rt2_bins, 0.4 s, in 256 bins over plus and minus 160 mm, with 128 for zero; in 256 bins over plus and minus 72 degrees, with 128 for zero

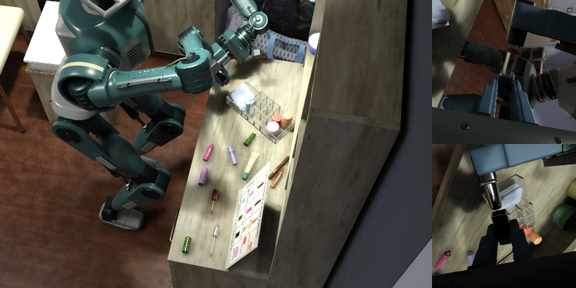R 373 44 133, 49 4 -87, 63 68 38, 19. L 325 108 107, -61 -70 -37, -48 -4 87, 18. Base. Camera 556 -1139 1722, -9 51 -86, 98 18 1

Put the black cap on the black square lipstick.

0 126 130 128 128 128 128 255 130 125 129 128 128 128 255 128 128 128
